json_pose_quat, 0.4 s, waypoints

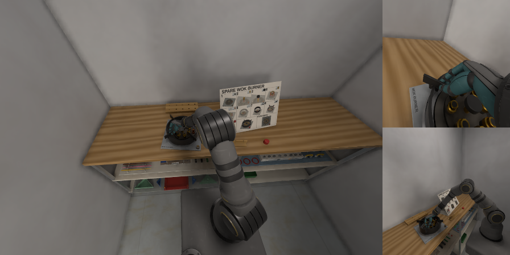R 500 237 85, -22 45 -87, 83 55 8, 0, tips 11 33 104, 19 45 106, 4 46 105. Base. Camera 17 154 693, 65 -5 -76, -7 -100 0
{"arm": {"position": [0.500, 0.237, 0.085], "rotation": [0.207, -0.448, -0.856, -0.154], "gripper": 0.000, "thumb": [0.011, 0.033, 0.104], "index": [0.019, 0.045, 0.106], "middle": [0.004, 0.046, 0.105]}, "base": [0.000, 0.000, 0.000]}

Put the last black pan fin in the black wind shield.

{"arm": {"position": [0.500, 0.238, 0.080], "thumb": [0.013, 0.053, 0.095], "index": [0.017, 0.034, 0.101], "middle": [0.004, 0.036, 0.100]}}
